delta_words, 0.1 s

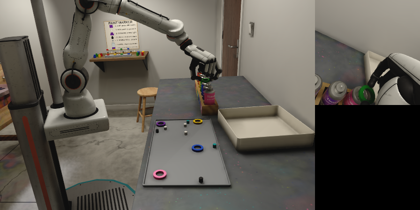R 217 354 1206, 4 100 -3, 92 -4 -39, 21, tips 24 38 154, 24 96 156, 9 64 89, -14 61 79, -32 60 72. Base. Camera 517, -2 36 93, 100 6 0

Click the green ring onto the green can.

R right 9 up 5 away 54 ccw 8 close 15t500503499i501496499m500500500r500500500l501500500 B500500500
